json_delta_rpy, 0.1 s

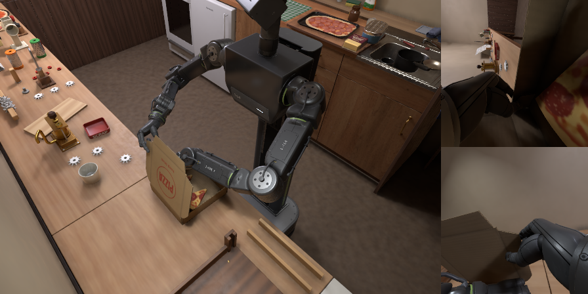R 501 -114 194, 36 81 -46, 93 -25 28, 6, tips 12 26 104, 13 52 106, 5 37 63, -8 34 56, -18 33 50. L 512 -100 37, 67 -3 -75, 4 100 0, 0, tips 12 -33 103, 14 -46 104, 6 -38 52, -9 -37 47, -19 -36 43. Base. Camera 803 592 970, -46 -51 -73, -74 67 -1

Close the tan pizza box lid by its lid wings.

{"right": {"rotation": {"roll": -0.1, "pitch": 0.0, "yaw": -0.1}, "grip": 0.06, "middle": {"middle_x": 1.1, "middle_y": -1.2, "middle_z": -0.3}}}
